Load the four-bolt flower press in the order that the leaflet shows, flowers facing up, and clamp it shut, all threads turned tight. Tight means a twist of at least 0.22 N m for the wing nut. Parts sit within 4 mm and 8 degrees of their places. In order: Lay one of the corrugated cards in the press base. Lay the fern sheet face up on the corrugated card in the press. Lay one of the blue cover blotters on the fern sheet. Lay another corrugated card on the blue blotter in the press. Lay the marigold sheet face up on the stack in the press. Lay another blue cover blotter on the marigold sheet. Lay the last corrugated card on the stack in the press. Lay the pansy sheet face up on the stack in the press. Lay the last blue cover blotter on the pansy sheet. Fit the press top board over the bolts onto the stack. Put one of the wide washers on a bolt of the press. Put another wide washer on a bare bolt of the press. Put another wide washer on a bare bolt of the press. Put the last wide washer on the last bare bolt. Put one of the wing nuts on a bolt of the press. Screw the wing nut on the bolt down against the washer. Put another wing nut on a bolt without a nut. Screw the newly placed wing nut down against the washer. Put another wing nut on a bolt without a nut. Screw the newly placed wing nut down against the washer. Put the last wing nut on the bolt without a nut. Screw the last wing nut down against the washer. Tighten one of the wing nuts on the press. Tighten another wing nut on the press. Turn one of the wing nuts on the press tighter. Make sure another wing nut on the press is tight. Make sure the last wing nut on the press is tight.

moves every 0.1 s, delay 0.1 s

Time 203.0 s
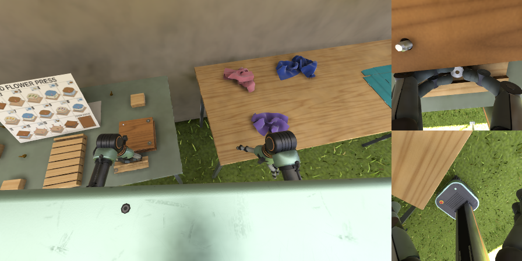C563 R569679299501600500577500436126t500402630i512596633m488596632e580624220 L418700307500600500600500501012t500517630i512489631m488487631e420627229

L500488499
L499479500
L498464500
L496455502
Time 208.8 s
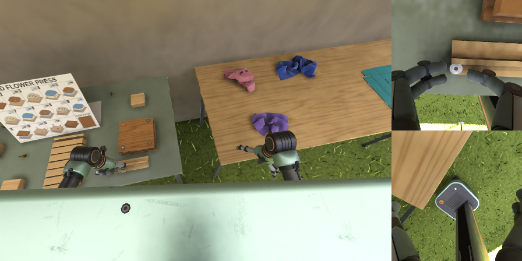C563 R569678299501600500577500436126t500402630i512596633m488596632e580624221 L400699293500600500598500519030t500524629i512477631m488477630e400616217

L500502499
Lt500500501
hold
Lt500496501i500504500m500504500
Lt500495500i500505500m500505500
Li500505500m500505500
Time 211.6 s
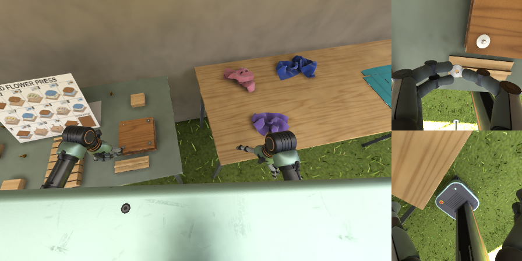C563 R569678299501600500577500436126t500402630i512596633m488596632e580624221 L401682306500600500597500524012t500516630i512486631m488489630e397616227

L505479552500494500500
L505498553500494500500
L505514552500494500500t500494496i500505497
L505525551501495500500
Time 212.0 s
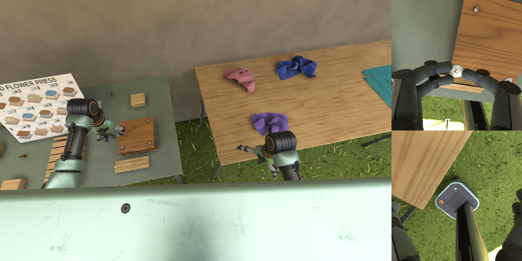C563 R569678299501600500577500436126t500402630i512596633m488596632e580624220 L403675331501600499594500534012t500516630i512486631m488489630e406621249

L504527546501496501500
L503517527
hold
L499501498
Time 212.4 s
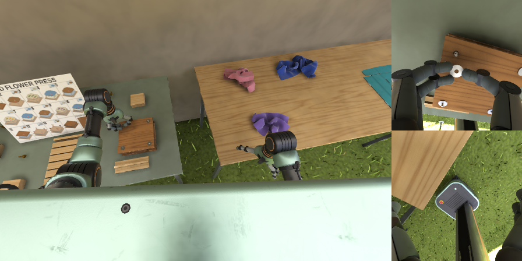C563 R569679299501600500577500436126t500402630i512596633m488596632e580624219 L405684346500600499592500538012t500516630i512486631m488488631e416619268

hold
hold
L496501507
L493503514501499500500
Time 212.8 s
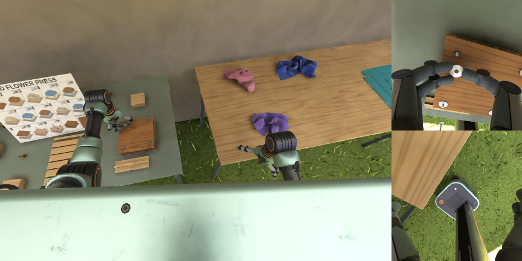C563 R569678299501600500577500436126t500402630i512596633m488596632e580624220 L404684347500600500592500538012t500516630i512486631m488488631e417619268

L494504513
L496506506
L498506502
L500505499
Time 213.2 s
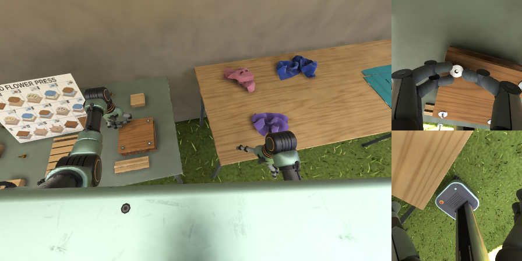C563 R569679299501600500577500436126t500402630i512596633m488596632e580624220 L402686351500600500592500539012t500516630i512486631m488489631e417617273

hold
hold
hold
Lt500497498i500503499m500501500
Lt500501500i500501500m500501500
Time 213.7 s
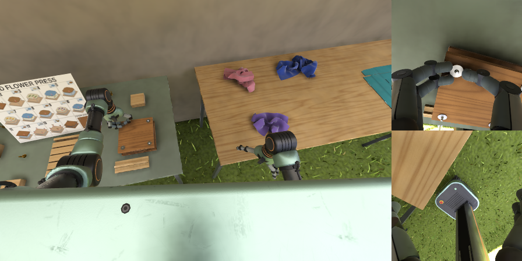C563 R569678299501600500577500436126t500402630i512596633m488596632e580624220 L402688351500600501592500539012t500516630i512486631m488489631e417617274

Lt500502500i500498500m500498500
Lt500503500i500497500m500497500
Lt500505500i500494500m500493500
Lt500507500i500492500m500490500
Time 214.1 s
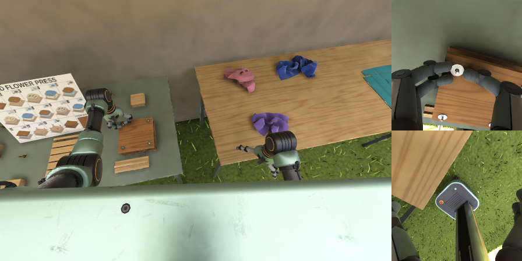C563 R569678299501600500577500436126t500402630i512596633m488596632e580624220 L402688351500600501592500539016t500519630i512484631m488487631e417617274

Lt500505500i500494500
hold
hold
hold
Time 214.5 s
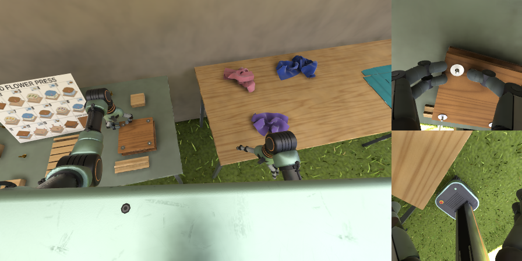C563 R569678299501600500577500436126t500402630i512596633m488596632e580624220 L402688351500600501592500539030t500524630i512477631m488478631e417617274

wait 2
L500490499
L500474499
L500472498
L500484498
